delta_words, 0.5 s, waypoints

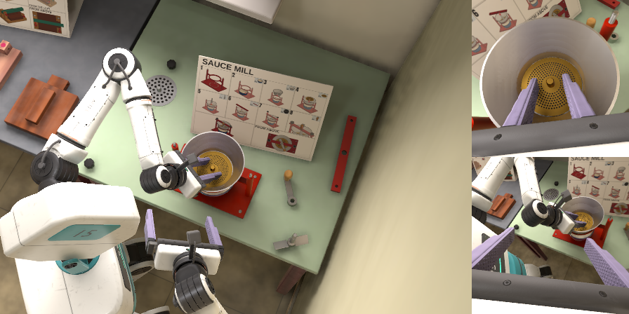R -99 1256 320, -18 67 72, 95 30 -4, 128. L -35 1528 541, 51 77 39, 61 0 -80, 44. Base. Camera 1651, 2 94 35, 100 -2 0

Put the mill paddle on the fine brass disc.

R left 1 L left 13 up 55 near 17 cw 4 tipleft 3 B501500500
